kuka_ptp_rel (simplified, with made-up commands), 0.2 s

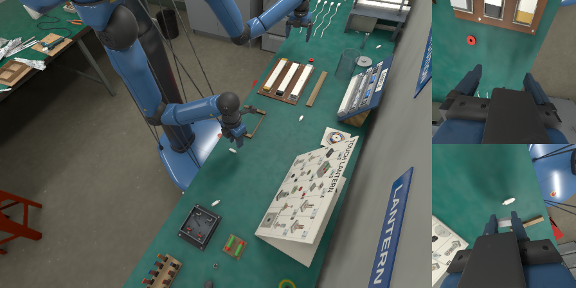R joints -15 -7 124 -1 -113 124, 379 -140 72, 6 1 -100, -94 34 -6, 32. L joints 49 16 100 0 -114 -139, 376 550 95, 3 3 -100, -100 0 -3, 94. Torso joints 599. Base. Camera 670 -611 908, -36 42 -83, 86 49 -12

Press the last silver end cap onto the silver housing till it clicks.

R: PTP_REL {A1 -7.72, A2 5.40, A3 -5.47, A4 0.09, A5 -0.38, A6 4.66}
R: GRIP(21.9)
L: PTP_REL {A1 2.91, A2 1.76, A3 -1.15, A4 -0.22, A5 0.09, A6 -3.03}
